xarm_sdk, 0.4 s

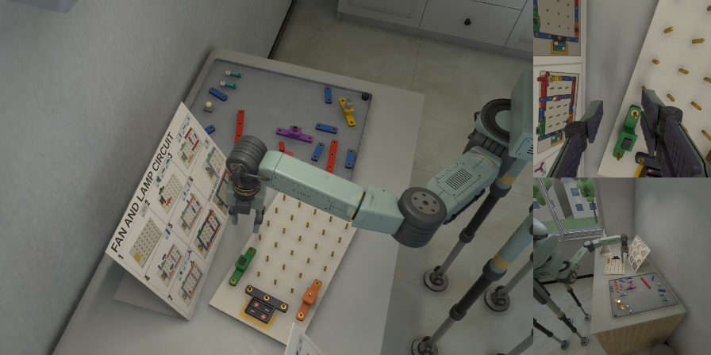R 755 301 102, 0 1 -100, -99 -11 0, 42. Base. Camera 554 939 1227, 14 -56 -82, -96 -28 3
arm.set_servo_cartesian([755.4, 301.4, 102.1, -179.8, 0.4, -83.8])
arm.set_gripper_position(300)
base.move(0.0, 0.0, 0.0)

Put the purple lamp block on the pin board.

arm.set_servo_cartesian([756.2, 204.7, 100.0, -179.8, -0.2, -61.5])
arm.set_gripper_position(304)
